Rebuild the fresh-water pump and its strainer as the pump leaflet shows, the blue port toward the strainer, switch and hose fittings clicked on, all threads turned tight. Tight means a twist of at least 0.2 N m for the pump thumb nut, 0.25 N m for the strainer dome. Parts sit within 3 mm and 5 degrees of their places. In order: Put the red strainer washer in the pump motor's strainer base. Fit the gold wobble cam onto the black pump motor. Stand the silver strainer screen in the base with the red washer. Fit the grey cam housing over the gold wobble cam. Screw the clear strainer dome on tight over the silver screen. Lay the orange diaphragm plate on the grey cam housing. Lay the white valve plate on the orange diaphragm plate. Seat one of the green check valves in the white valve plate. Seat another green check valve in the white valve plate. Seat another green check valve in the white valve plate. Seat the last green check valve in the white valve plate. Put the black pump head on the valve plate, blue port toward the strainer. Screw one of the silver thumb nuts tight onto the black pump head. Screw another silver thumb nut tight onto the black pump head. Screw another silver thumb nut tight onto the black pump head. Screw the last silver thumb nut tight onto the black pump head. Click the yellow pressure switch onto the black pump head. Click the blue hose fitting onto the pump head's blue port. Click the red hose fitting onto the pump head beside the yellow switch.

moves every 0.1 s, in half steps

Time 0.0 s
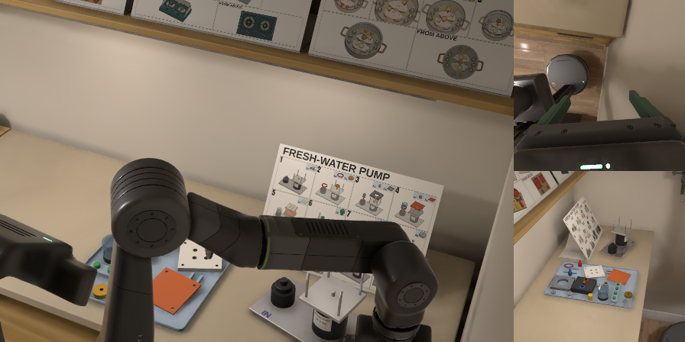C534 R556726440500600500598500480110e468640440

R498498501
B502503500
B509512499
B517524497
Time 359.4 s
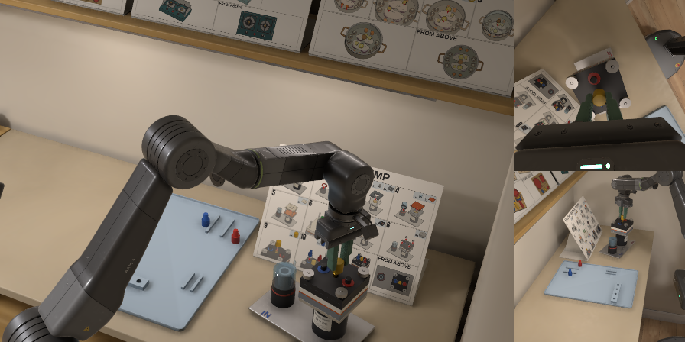C534 R551753543500600500417500445023e470662510

hold
hold
R496498499
R494498500
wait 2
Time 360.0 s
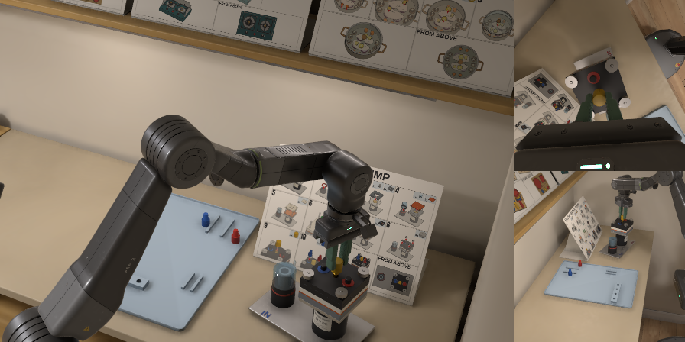C534 R550753543500600500417500445023e470662510

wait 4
R497500497
R497504497
R498508499
R498508499
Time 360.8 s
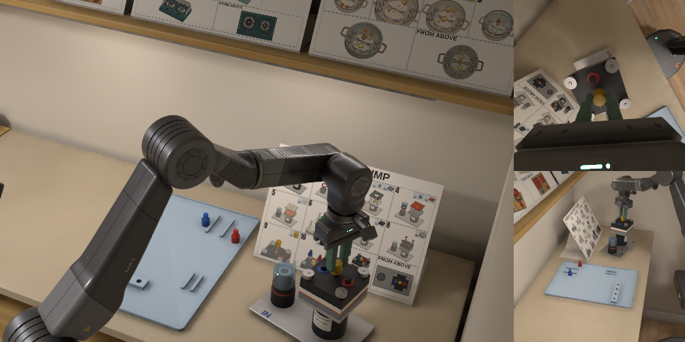C534 R550755543500600500417500445023e470662510

R498508499
R497508497
R497508497
R498508499
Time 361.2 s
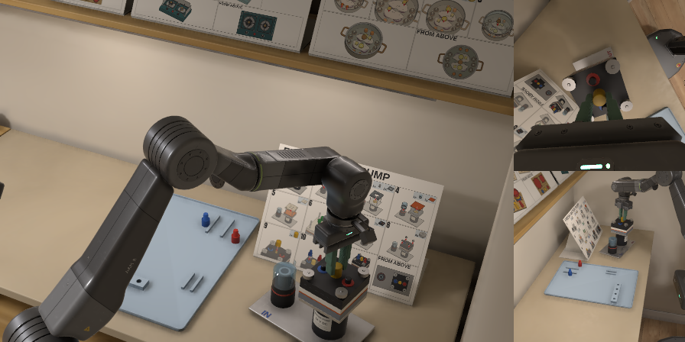C534 R550757543500600500417500445023e470663510

R498506499
hold
hold
R497504497
R497510497
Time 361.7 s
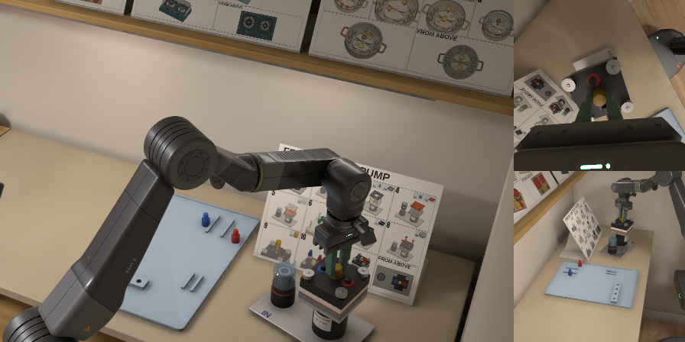C534 R550757543500600500417500445023e471663511

R497516497
R497520497
R497522497
R497520497
R497512497
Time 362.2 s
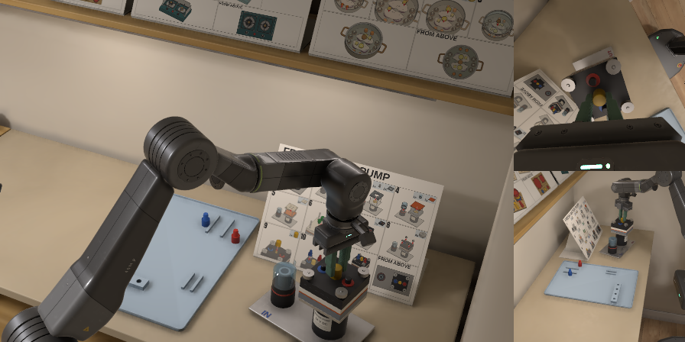C534 R550758543500600500417500445023e471663511

R497506497
R497500497
R497494497
hold
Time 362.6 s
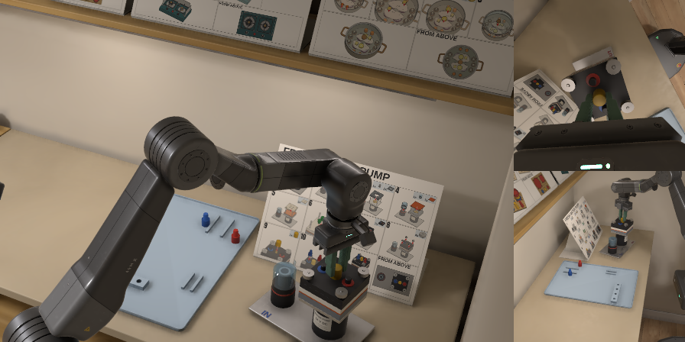C534 R550758543500600500417500445023e471663511

hold
R497494497500500500511
hold
hold
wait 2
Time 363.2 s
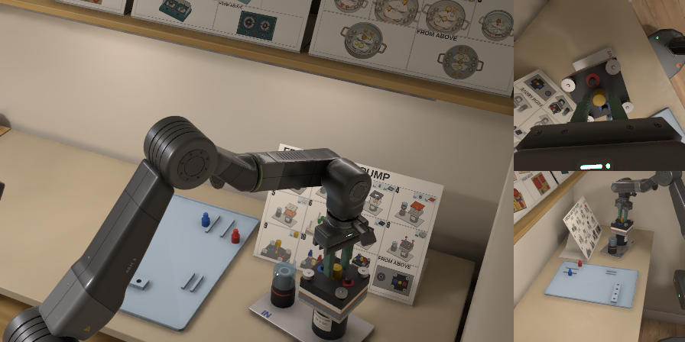C534 R550757543500600500417500445034e471663510

hold
R498496499
R498484499
R495468503500500500493
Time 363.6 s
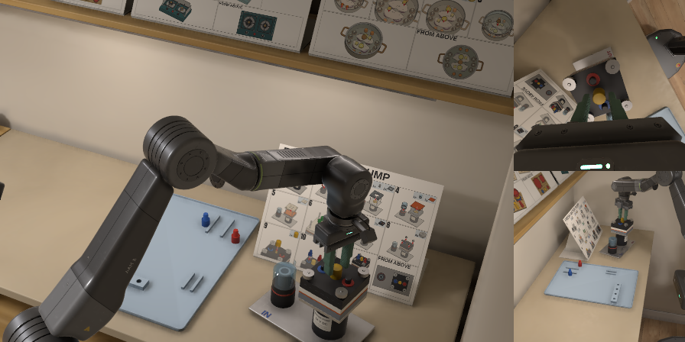C534 R550755543500600500417500445034e470663510

R477462523
R456466548
R440488569
R434510578
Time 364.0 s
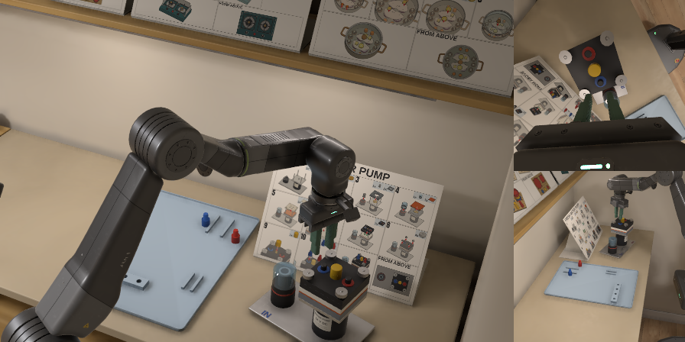C534 R541751555500600500417500445027e465660513

R431524581
R429528581
R431530581
R432530579
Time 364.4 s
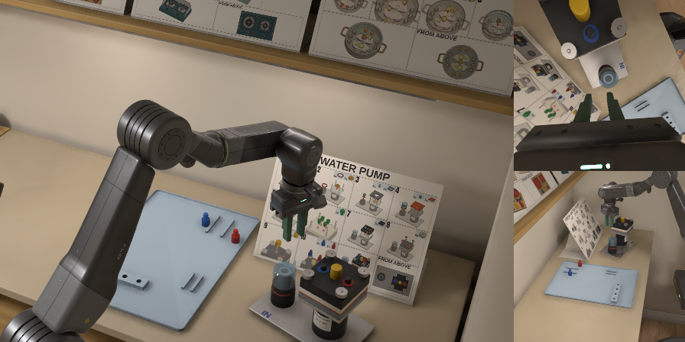C534 R527757572500600500417500445027e459661521

R432530579
R432530579
R432530579
R432530579
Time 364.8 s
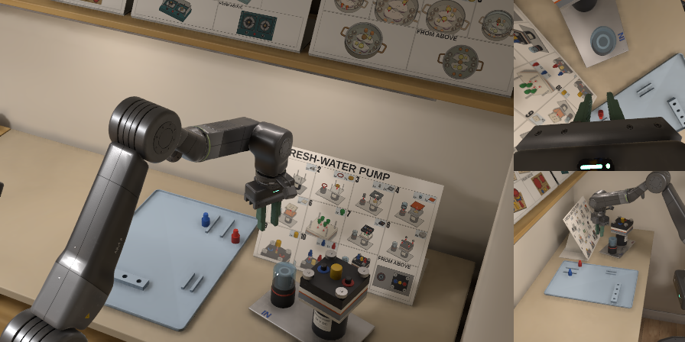C534 R512764590500600500416500445027e453664530

R432530579
R431530581
R431530581
R432530579
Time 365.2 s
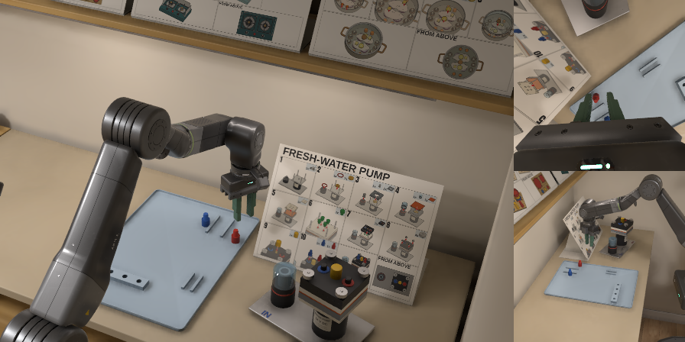C534 R498771608500600500417500445027e447670541

R432528579
R432530579
R432530579
R434532578
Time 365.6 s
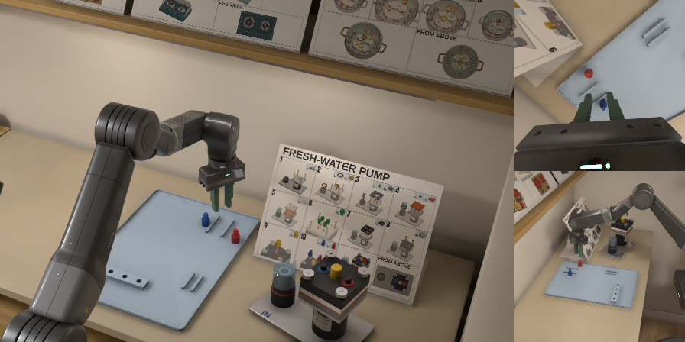C534 R483778625500600500417500445027e441678552

R439534573
R446536562
R465534540
R483528518
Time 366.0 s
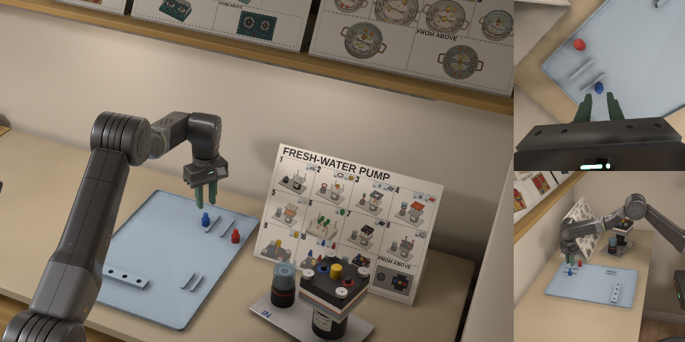C534 R474786637500600500417500445027e436688560

R495516505
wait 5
R501498498
hold
hold
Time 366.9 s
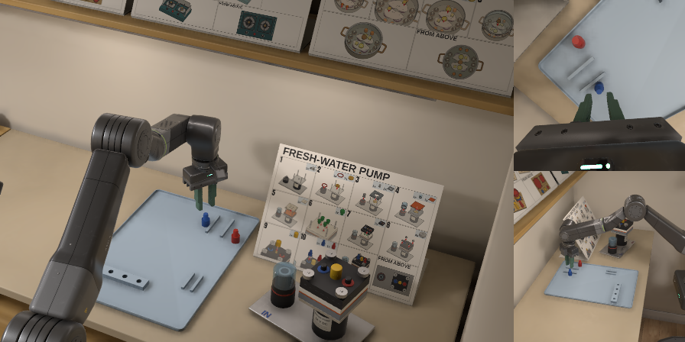C534 R474787637500600500417500445027e436690561

hold
R501498498
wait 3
R499512498
R501526498
R501534498
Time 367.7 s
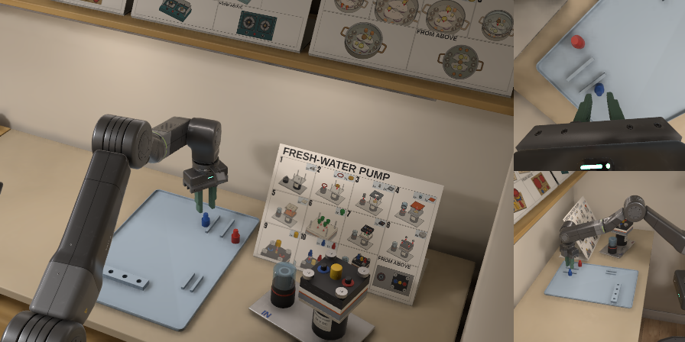C534 R474790637500600500417500445027e436691562

R501530498
R499526496
R499520498
R499510498
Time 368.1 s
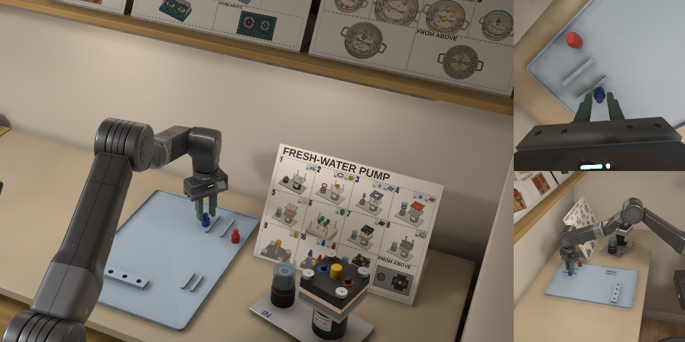C534 R474796637500600500417500445027e437694564

R499502498500500500473
hold
hold
R500498500
hold
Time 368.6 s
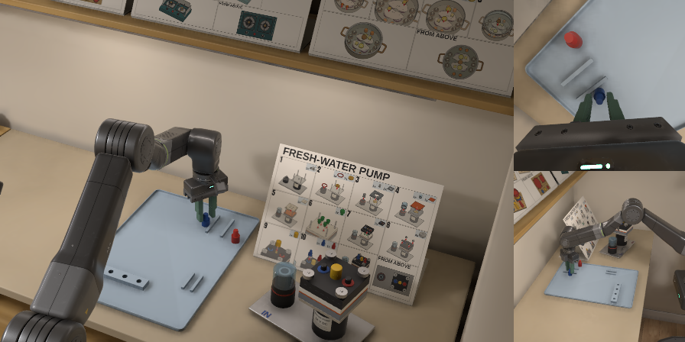C534 R474796637500600500417500445027e437694564

hold
hold
hold
hold
R499486498
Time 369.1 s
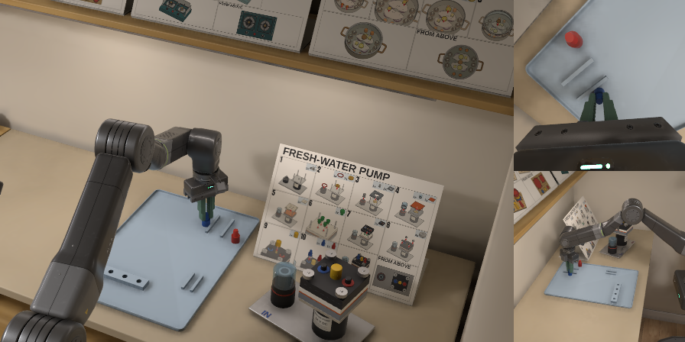C534 R474796637500600500417500445013e437694564

R502472494
R514456479
R530446458
R547444440
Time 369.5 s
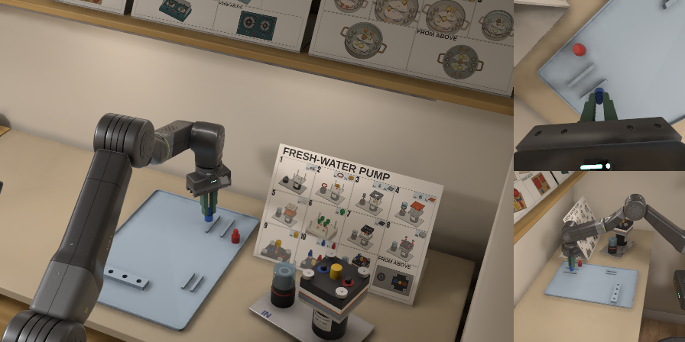C534 R477788633500600500417500445013e438688560

R557450426
R560456421
R561458419
R561458419
